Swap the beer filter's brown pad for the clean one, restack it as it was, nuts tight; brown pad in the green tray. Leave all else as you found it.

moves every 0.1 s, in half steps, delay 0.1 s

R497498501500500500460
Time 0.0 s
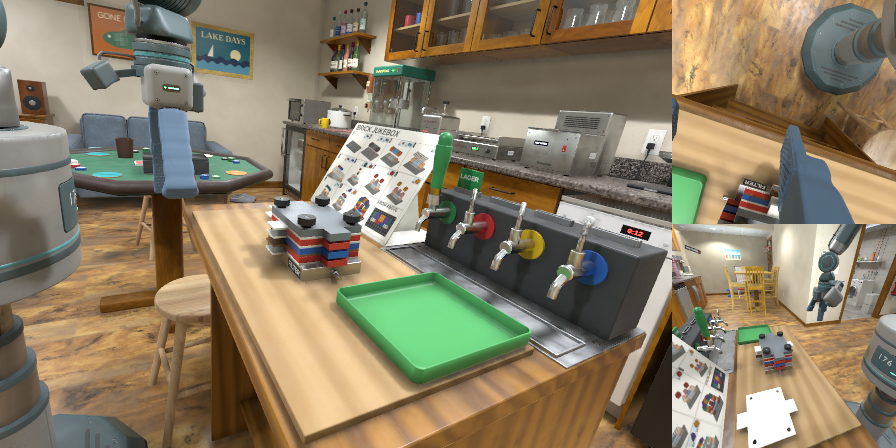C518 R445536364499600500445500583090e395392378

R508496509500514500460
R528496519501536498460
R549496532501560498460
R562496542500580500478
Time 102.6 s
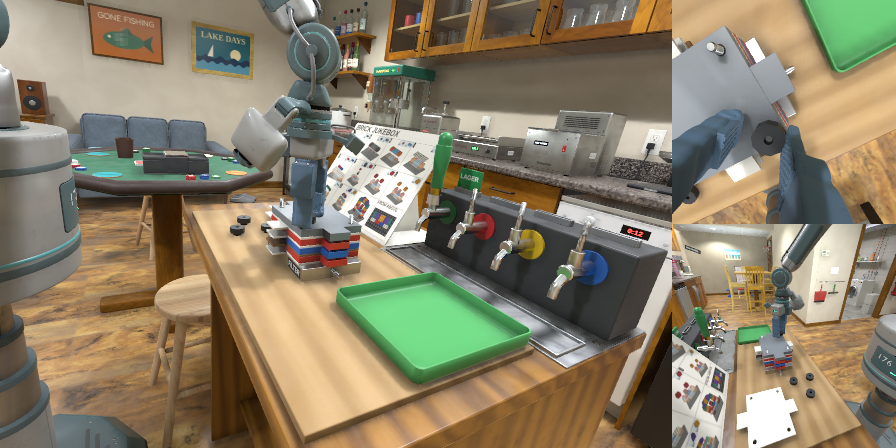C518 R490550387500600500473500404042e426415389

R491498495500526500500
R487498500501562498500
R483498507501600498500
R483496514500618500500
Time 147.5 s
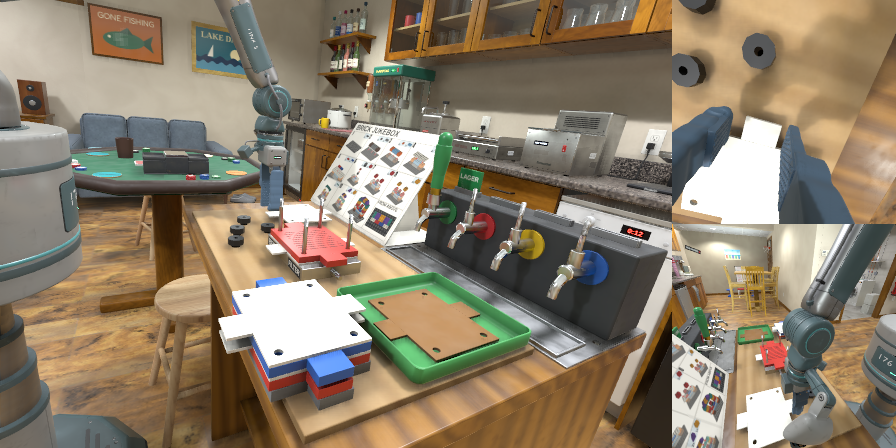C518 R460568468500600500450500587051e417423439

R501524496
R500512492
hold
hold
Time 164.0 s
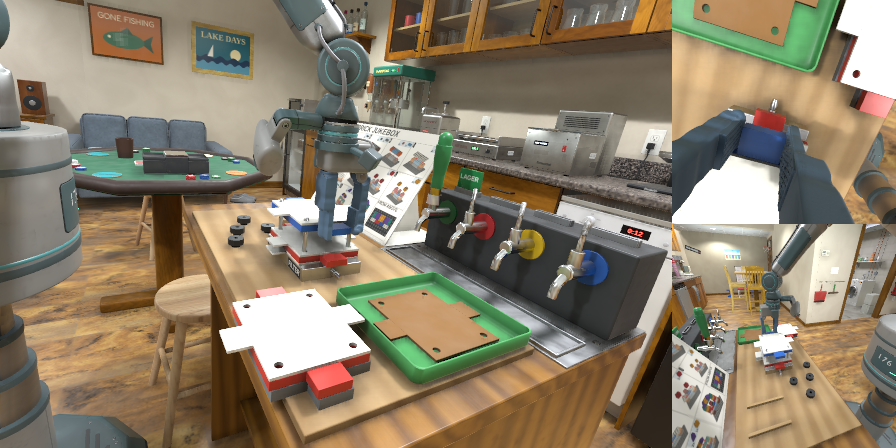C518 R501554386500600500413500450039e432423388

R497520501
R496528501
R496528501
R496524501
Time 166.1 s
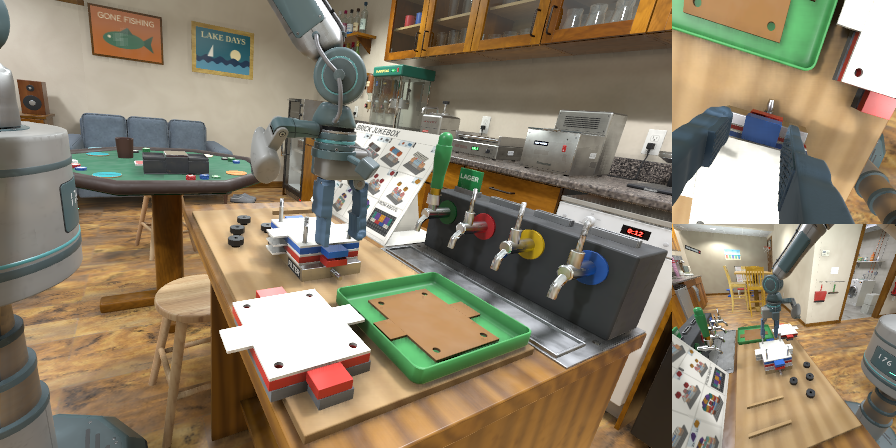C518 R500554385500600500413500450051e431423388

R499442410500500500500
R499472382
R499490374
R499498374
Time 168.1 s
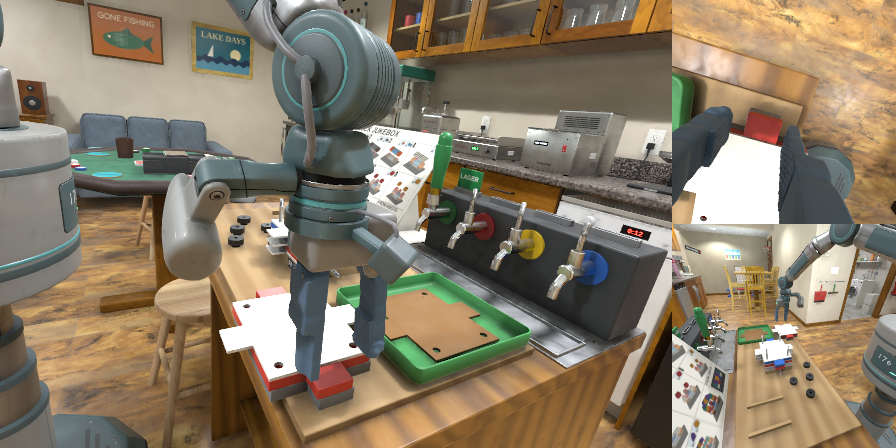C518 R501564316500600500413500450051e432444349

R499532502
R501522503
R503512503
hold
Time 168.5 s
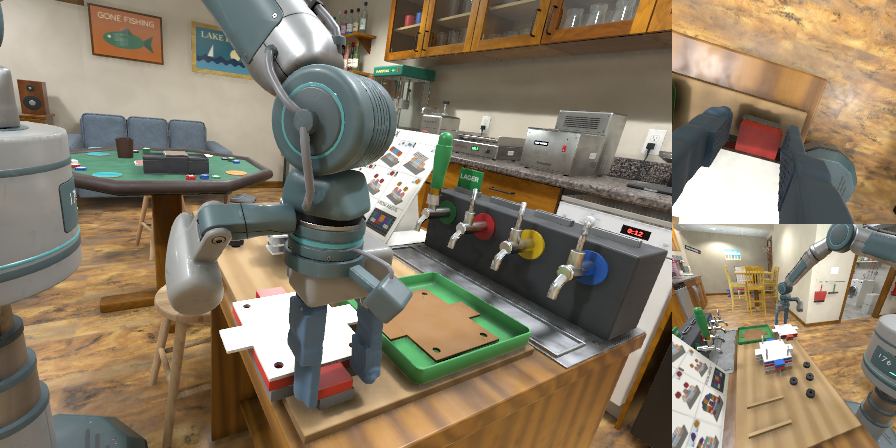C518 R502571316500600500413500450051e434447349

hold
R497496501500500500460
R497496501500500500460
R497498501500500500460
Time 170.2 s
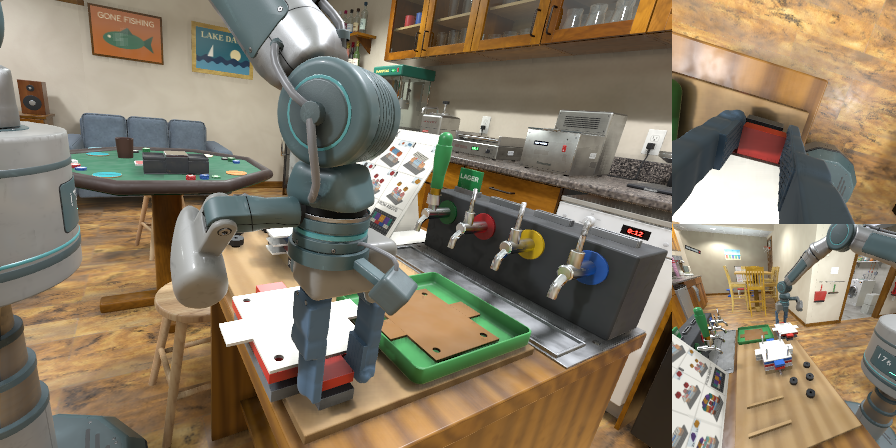C518 R502568317500600500413500450039e434446350

R496396505
R496400513
R496412539
R498428568
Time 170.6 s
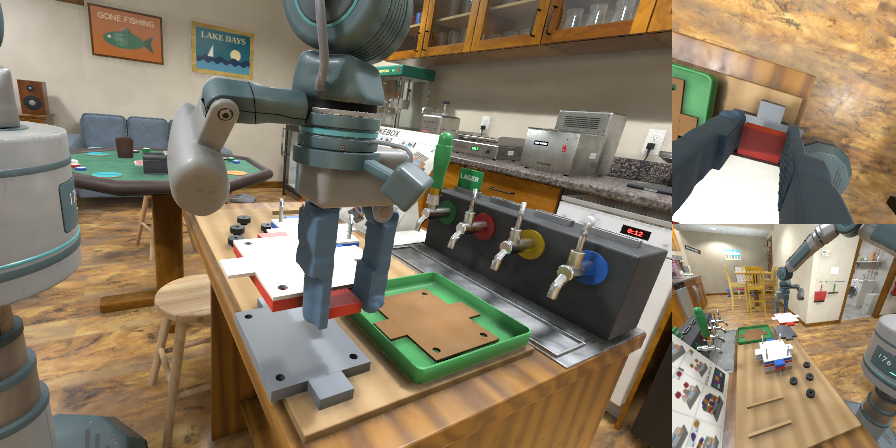C518 R502547319500600500413500450039e429434353

R497456597
R497480612
R497494618
R495494618
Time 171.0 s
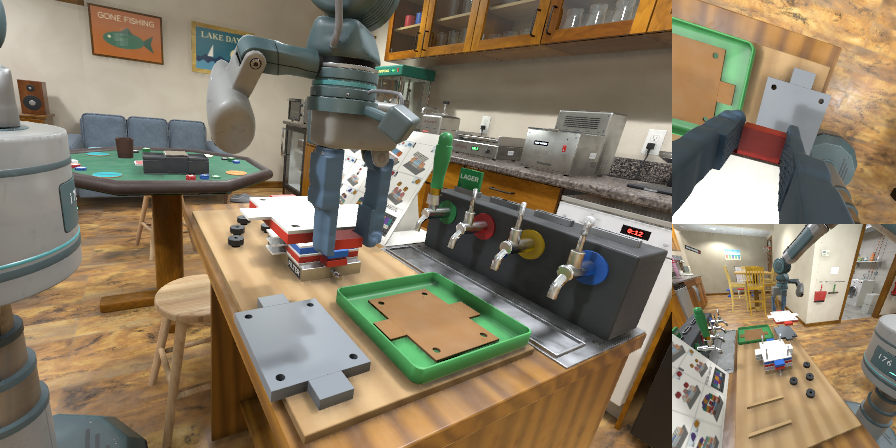C518 R502540340500600499413500450039e426423364

R495494618
R495494618
R497496618
R496498614
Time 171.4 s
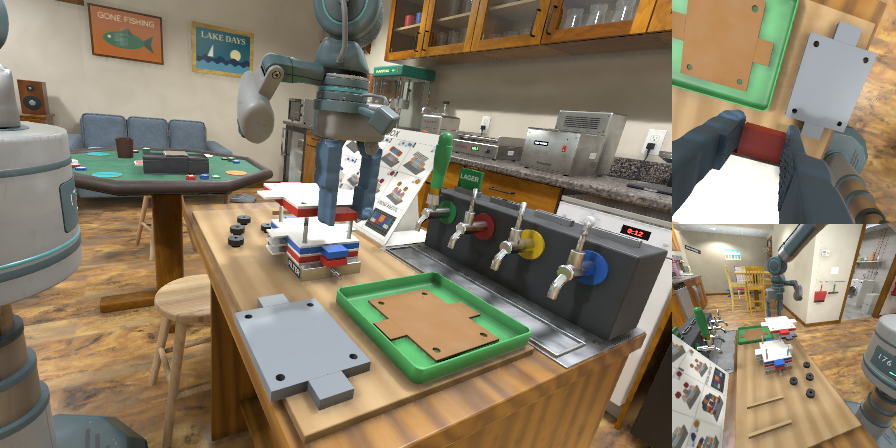C518 R502540365500600499413500450039e426418377

R496508601
R496516580
R496522547
R497520518
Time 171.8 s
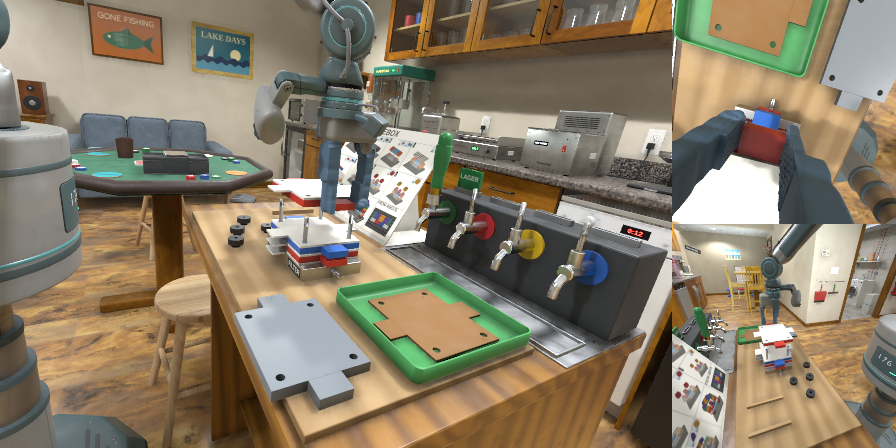C518 R501543385500600499413499450039e427417388

R497510501
hold
hold
hold
R497502501
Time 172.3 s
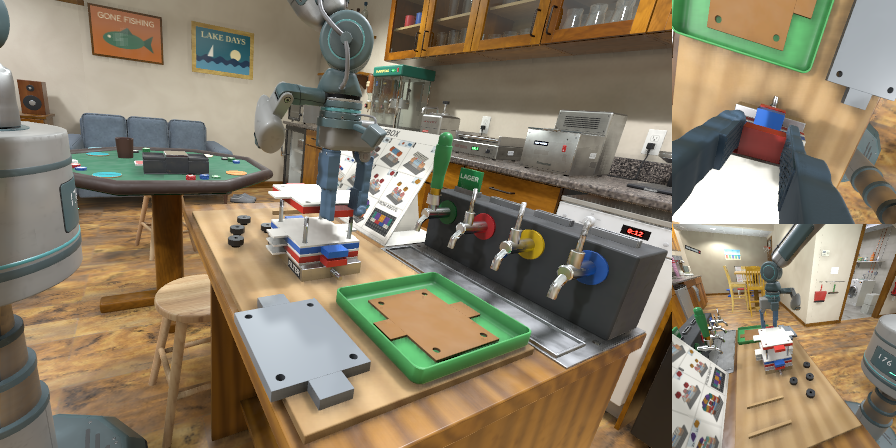C518 R501545386500600500413500450039e428419388

R497508501
R497510501
R496510501
R496510501
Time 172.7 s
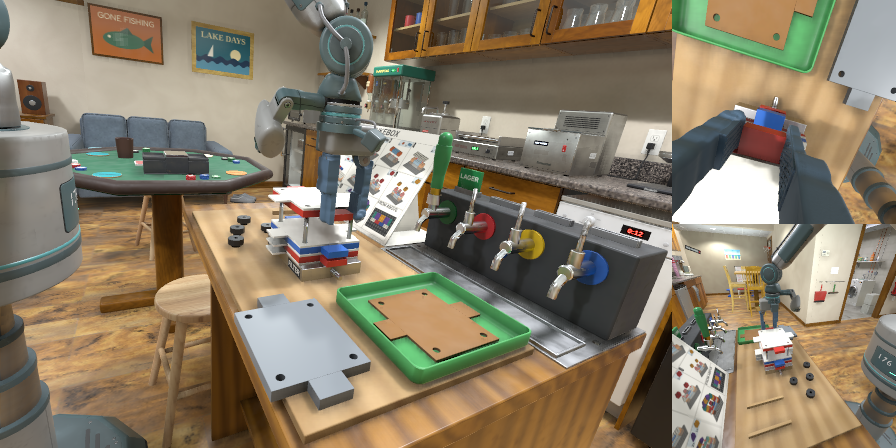C518 R502548386500600499413500450039e430420388

R497510501
R497504501503500499500
hold
hold
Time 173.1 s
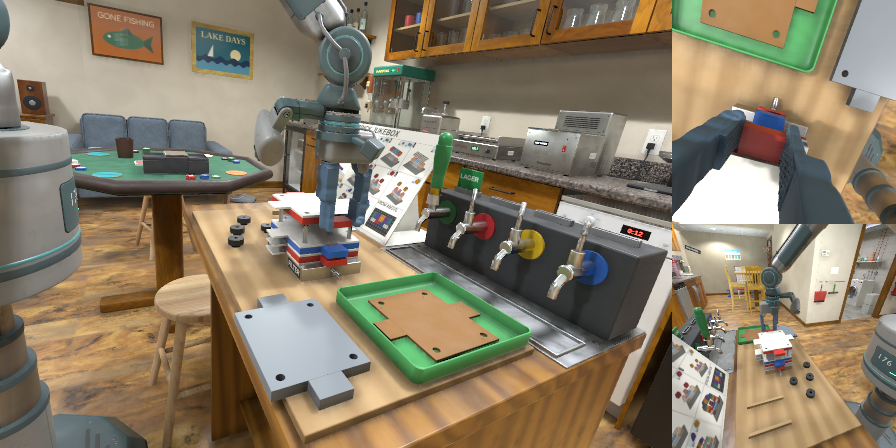C518 R501550386500600500413500450039e430421388

hold
R497498501
R497504501
R496510501502500501500
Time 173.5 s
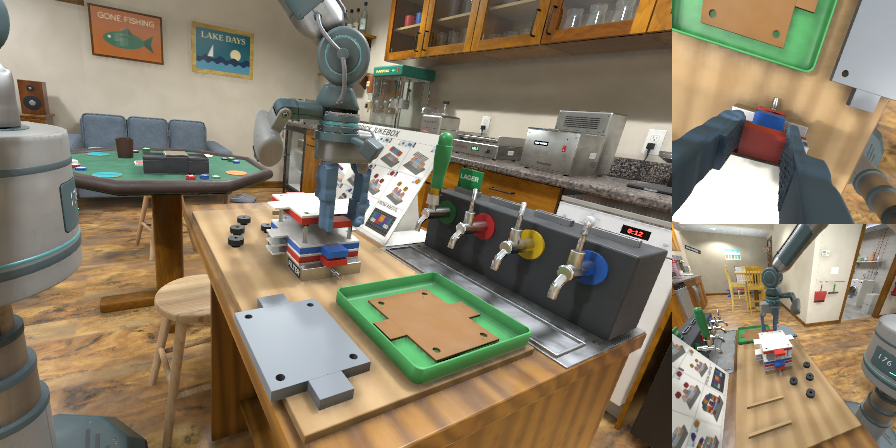C518 R501550386501600500413500450039e430421388

R496512501
R496508501
R496504501
hold
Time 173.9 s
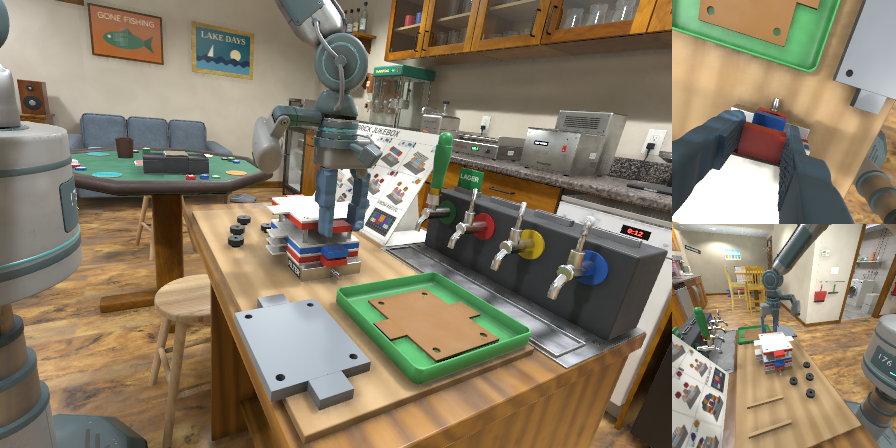C518 R501553386502600501413502450039e431422388

hold
R496494501
R496486501
R497486501
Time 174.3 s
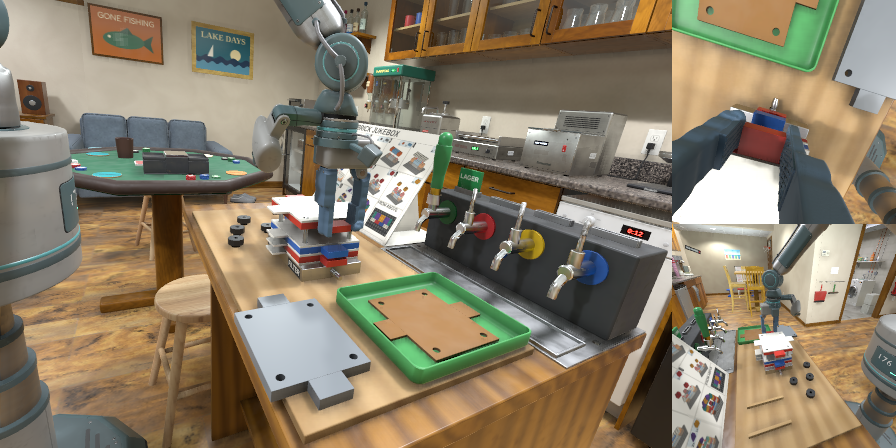C518 R501552386501600500413501450039e431422388

hold
hold
hold
R495494503
R494494505
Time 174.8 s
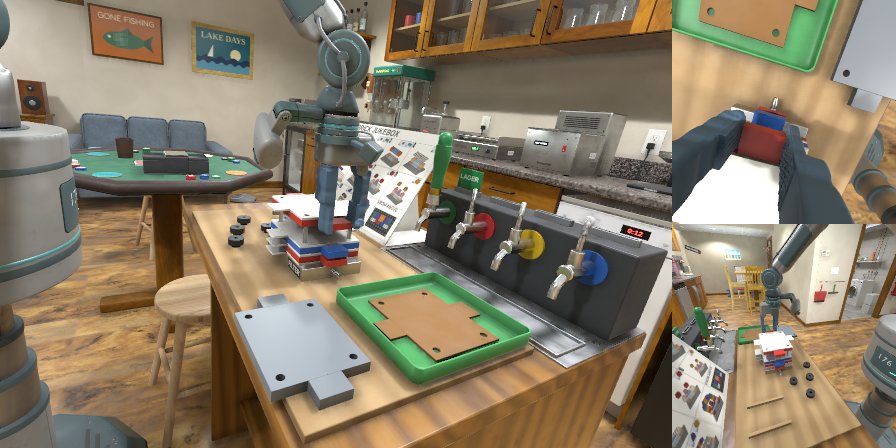C518 R501551386500600500413500450039e431422388

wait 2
R497496501
R499496497
hold
R499496497
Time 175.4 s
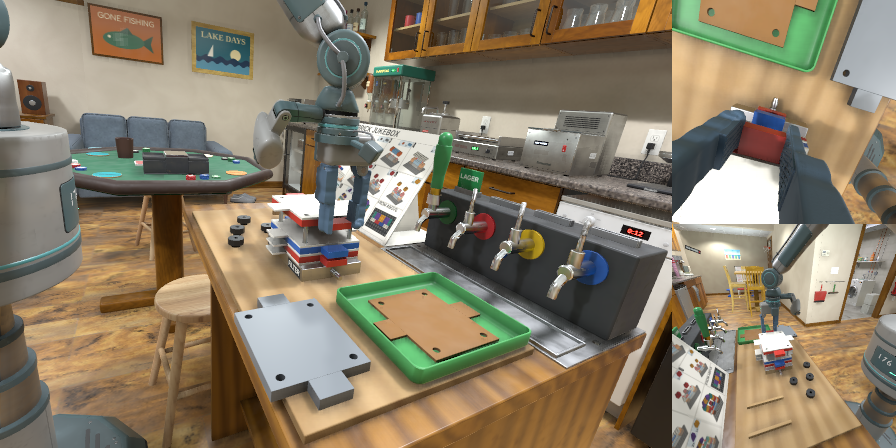C518 R501551386500600500413500450039e431422388

hold
hold
R496494501
R493494502
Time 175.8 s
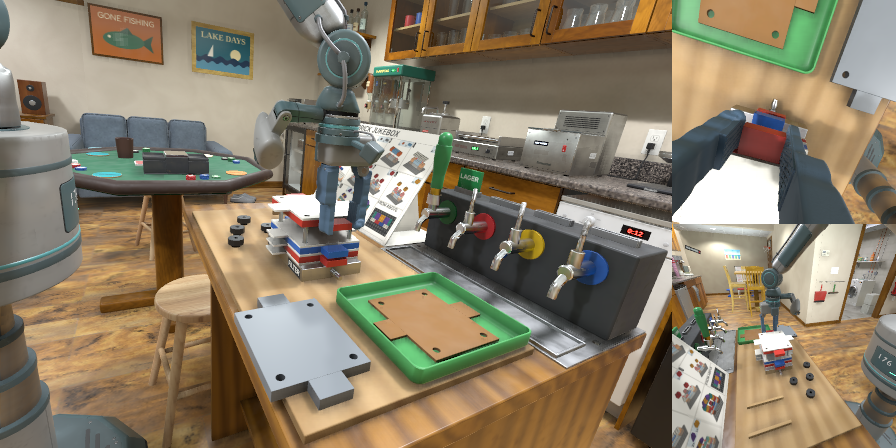C518 R501551385500600500413500450039e431422388

hold
R496496501
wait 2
R499496502
R503496505
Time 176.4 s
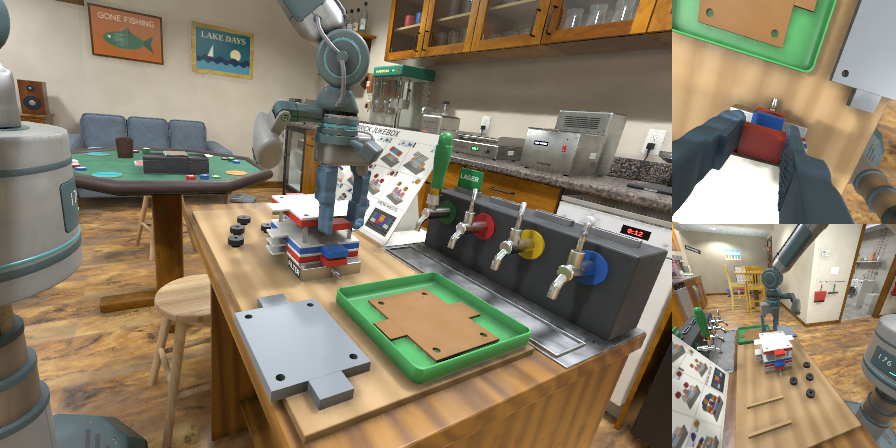C518 R501551385500600500413500450039e431422388

hold
hold
R499494502502496501500
R500494500502494501500
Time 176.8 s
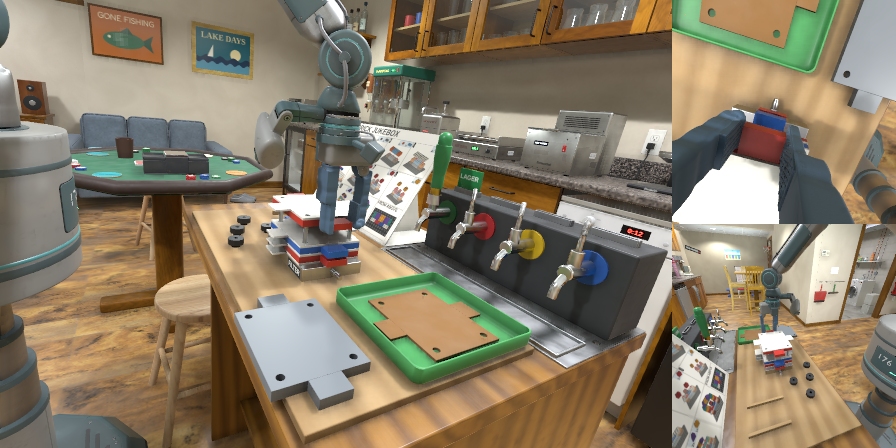C518 R502551386500600500414500450039e431422388

hold
hold
R494496498503504499500
R490496497503510499500
R490496499
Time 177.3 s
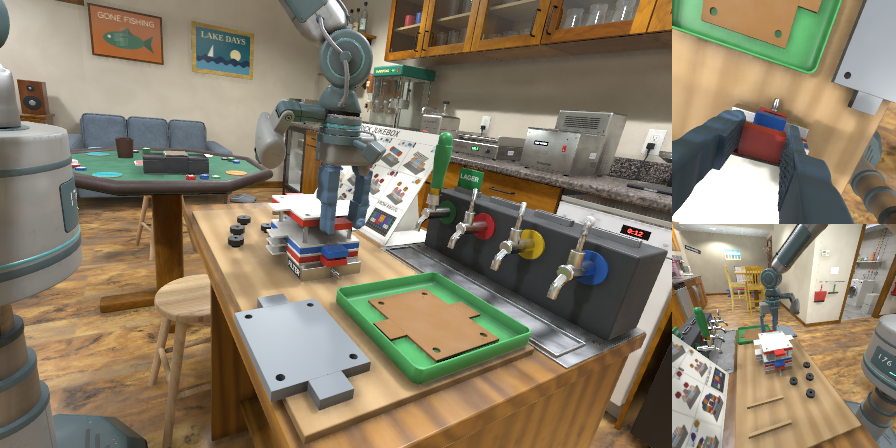C518 R502551385500600501413501450039e431422388

R494494500
hold
hold
R497496501502498501500
R499498502502496501500
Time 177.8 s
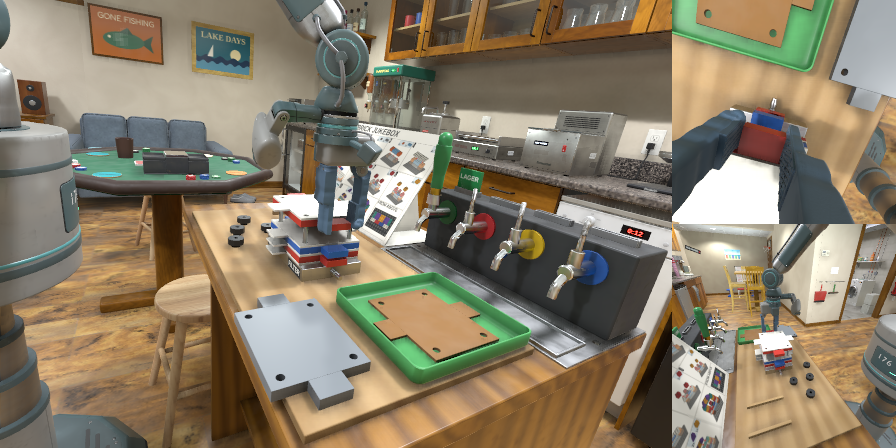C518 R501551385501600501412501452039e431422388

R499502502
R499504502
R497504501500500500500
R497504501
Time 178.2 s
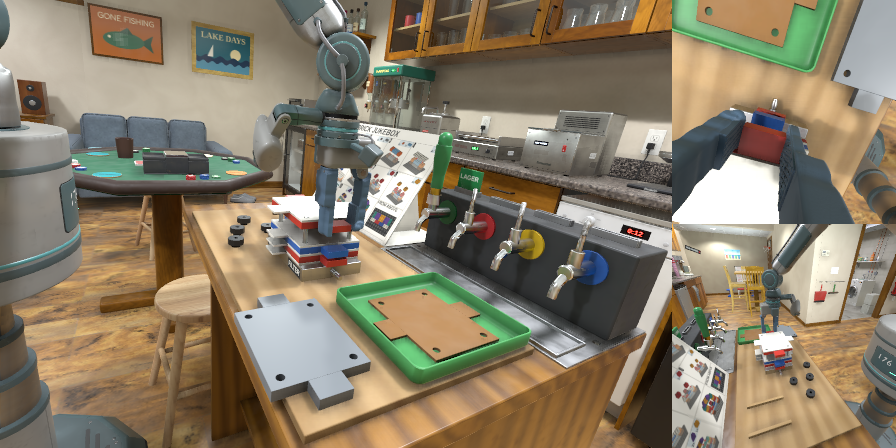C518 R501553385500600501413501450039e431423388

hold
hold
hold
R497506501
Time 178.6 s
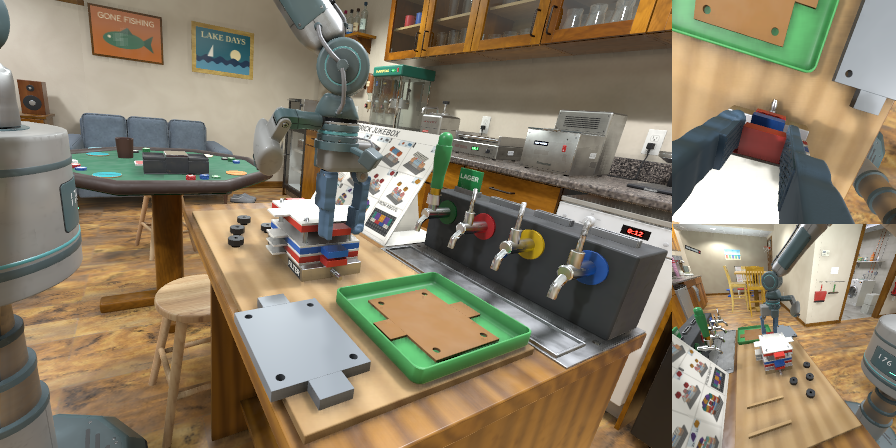C518 R501554386500600500413500450039e432423388

R497518501
R497524501
R496520501
R496512501
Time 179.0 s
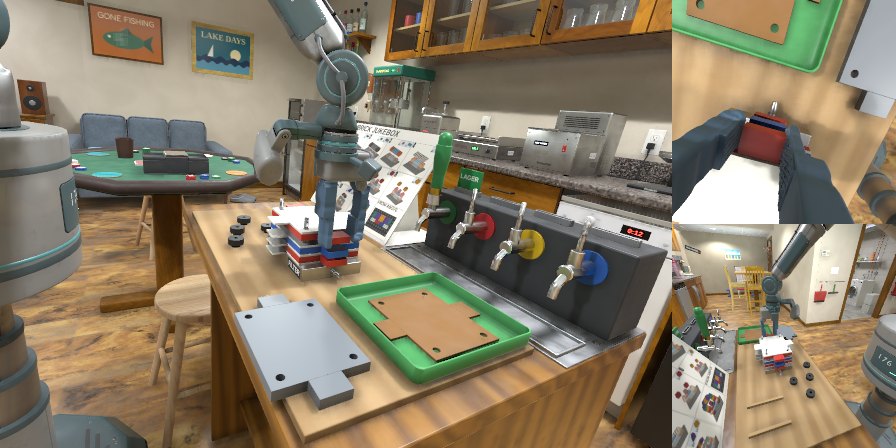C518 R502558386500600500413500450039e433426388

R496504501500500500512
hold
R497498501
hold
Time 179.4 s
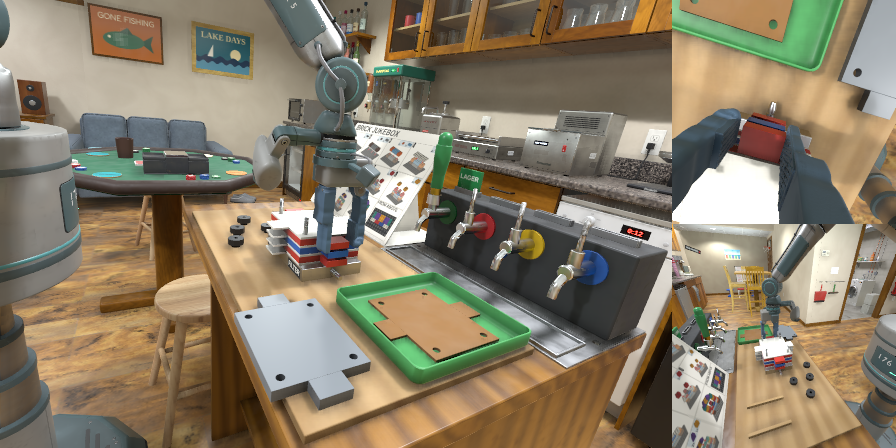C518 R501560386500600500413500450051e434427388

hold
hold
R494494498
R490488497
R492472498
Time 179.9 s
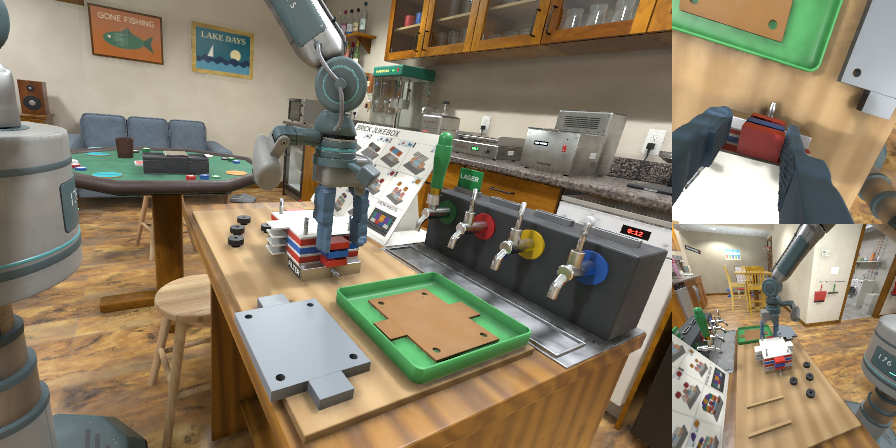C518 R501559385500600500413500450051e434426388

R496454499
R498424493
R496404478
R499426437
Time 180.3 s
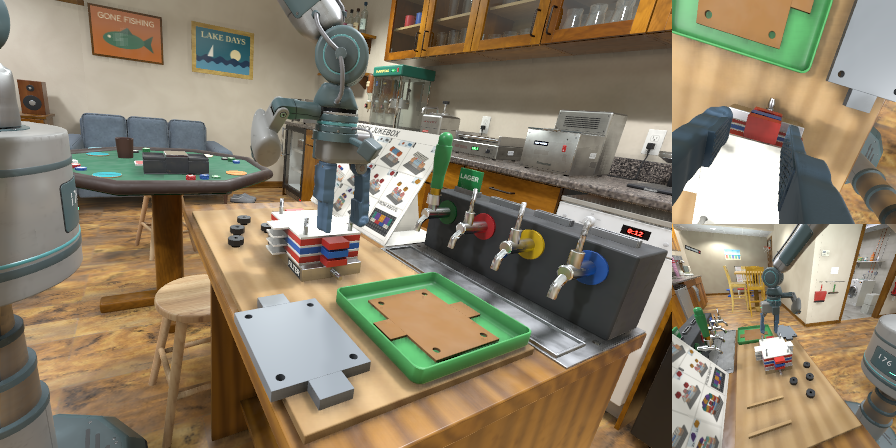C518 R501547384500600500413500450051e430421388

R498466397
R501492375
R500496372
R499498374
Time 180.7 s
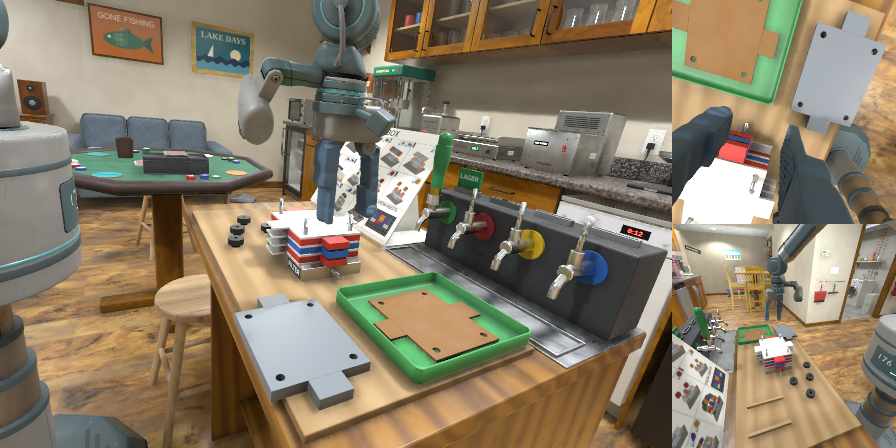C518 R501540362500600501413500450051e426418378

R499498374
R499498374
R499500374
R499516382
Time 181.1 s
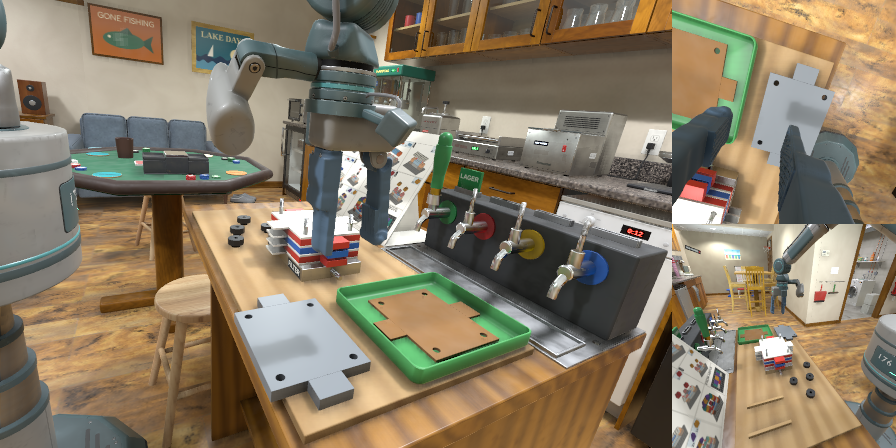C518 R502541331500600501413500450051e427425360

R498538397
R499576437
R499602475
R498596499
